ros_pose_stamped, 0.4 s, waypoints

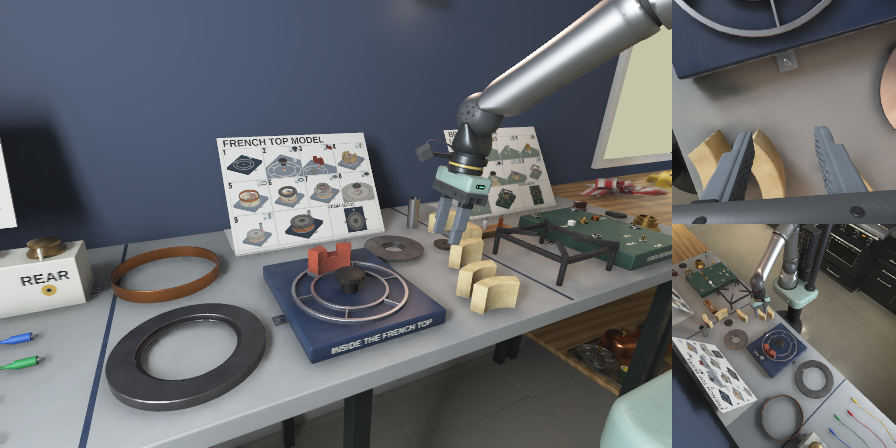R 460 197 981, 4 16 -99, 98 -17 1, 47. Base. Camera -44 668 1236, 85 -39 -34, -42 -91 1
pose: {position: {x: 0.4595, y: 0.1966, z: 0.9814}, orientation: {x: -0.763, y: -0.641, z: -0.066, w: 0.050}}
gripper: {position: 0.0466}
base: {forward: 0.0000, left: 0.0000, turn_left: 0.000}

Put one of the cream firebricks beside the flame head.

pose: {position: {x: 0.4310, y: 0.1460, z: 0.9762}, orientation: {x: -0.748, y: -0.663, z: 0.000, w: 0.000}}
